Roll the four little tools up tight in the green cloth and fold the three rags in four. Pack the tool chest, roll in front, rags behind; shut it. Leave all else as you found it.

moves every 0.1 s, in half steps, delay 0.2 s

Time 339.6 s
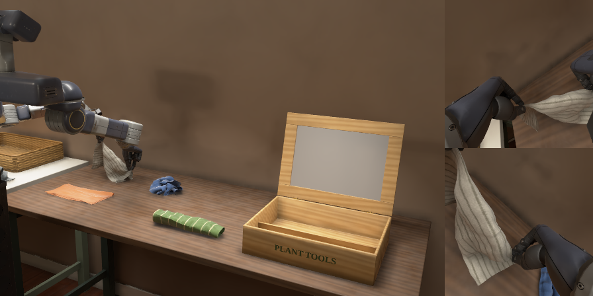C514 R388660781500600501536499593000t514536625i523546624m506550626r490543556l478541551e409595682 L349632799504600508455509411000t515462625i517449626m507455562r490457556l478458551e262594742

R521464487504504498500
R519464485e521484489
R518462487503502500500e520480494
R517462488504504498500
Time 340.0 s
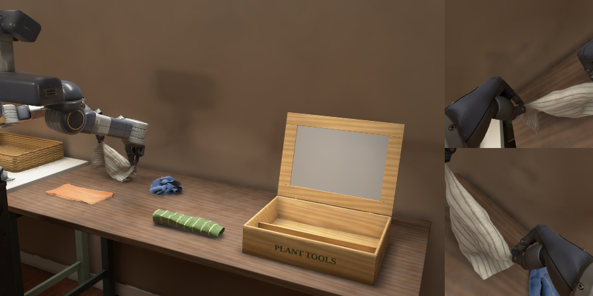C514 R393652778501600504539496592000t514536625i523546624m506550626r490543556l478541551e414594679 L349632799504600508455509411000t515462625i517449626m507455562r490457556l478458551e262594742

R514462488
R512460490501504499500
R512460493501506499500
R510458493
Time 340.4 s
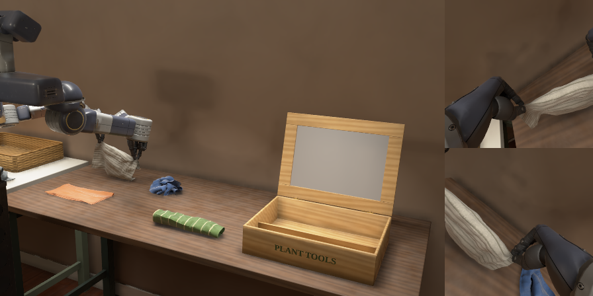C514 R397644776502600506541494591000t514536625i523546624m506550626r490543556l478541551e419590676 L350632799504600508455509411000t515462625i517449626m507455562r490457556l478458551e262594742

R510462493501504499500
R507468493501504499500
R505474494503502500500
R504482496e504488498
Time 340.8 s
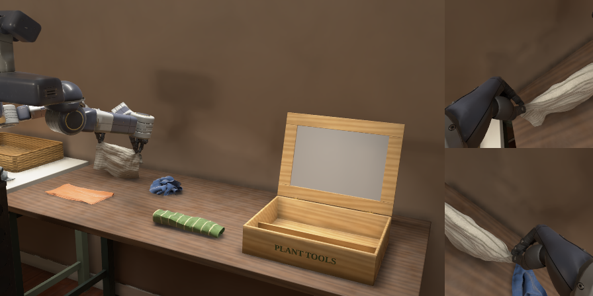C514 R399636774503600507544493590000t514536625i523546624m506550626r490543556l478541551e421587675 L350632799504600508455509411000t515462625i517449626m507455562r490457556l478458551e262594742

hold
R500496497
hold
hold
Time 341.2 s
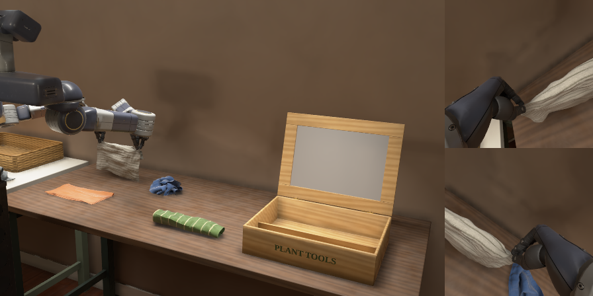C514 R400632774503600508545491589000t514536625i523546624m506550626r490543556l478541551e422584675 L350632799504600508455509411000t515462625i517449626m507455562r490457556l478458551e262594742

hold
hold
hold
hold
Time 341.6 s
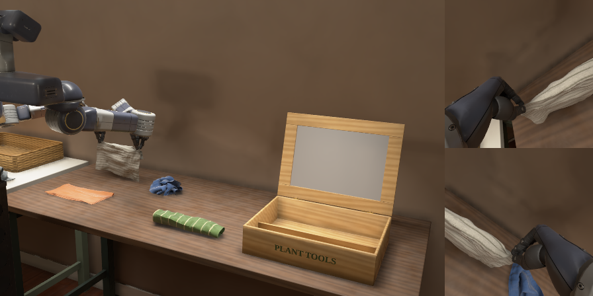C514 R400632774503600508545492589000t514536625i523546624m506550626r490543556l478541551e422584675 L350632799504600508455509411000t515462625i517449626m507455562r490457556l478458551e262594742

R497500489 L494498489
R491500478 L489498479499500501500
R486500465497502500500 L485500467
R483500460 L482500458499500501500
